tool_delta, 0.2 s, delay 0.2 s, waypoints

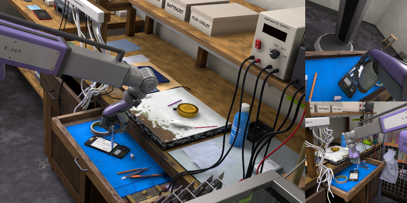R -52 847 1281, 8 98 -17, -98 11 15, 0, tips 18 39 103, 20 56 103, 7 33 70, -8 29 64, -17 31 56. Camera 934, 5 48 88, 99 -10 0

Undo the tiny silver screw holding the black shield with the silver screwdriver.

R501500500507496452500t503519485i503485489m500500500r500499499l501500500
